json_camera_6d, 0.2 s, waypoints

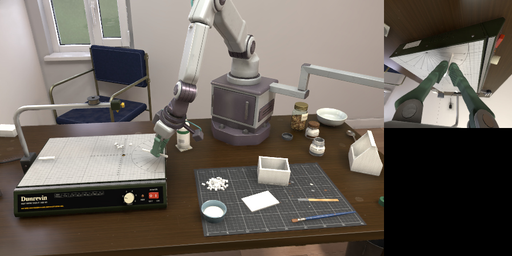R -100 65 862, -39 71 59, -45 41 -79, 2. Camera 1330, 0 -88 -47
{"arm": {"position": [-0.100, 0.065, 0.862], "rotation": [0.808, 0.568, -0.157, -0.445, 0.415, -0.794], "gripper": 0.002}}

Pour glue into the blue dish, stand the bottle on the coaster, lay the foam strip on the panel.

{"arm": {"position": [-0.049, 0.075, 0.845], "rotation": [0.849, 0.524, -0.074, -0.341, 0.435, -0.833], "gripper": 0.000}}
